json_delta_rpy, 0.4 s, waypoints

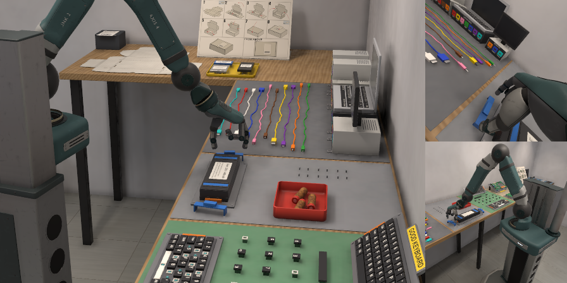R 331 -418 48, 12 4 -99, 36 -93 1, 45, tips 15 6 125, 15 88 126, 6 43 74. Base. Camera -1256 -999 681, 87 35 -35, 37 -93 0

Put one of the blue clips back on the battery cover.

{"arm": {"position": {"x": 1.2, "y": 0.1, "z": -1.9}, "rotation": {"roll": -0.1, "pitch": -0.1, "yaw": 0.0}, "grip": 0.54, "thumb": {"thumb_x": 0.0, "thumb_y": -8.1, "thumb_z": 0.0}, "index": {"index_x": 0.0, "index_y": 7.1, "index_z": 0.0}, "middle": {"middle_x": 0.0, "middle_y": 0.0, "middle_z": 0.1}}}
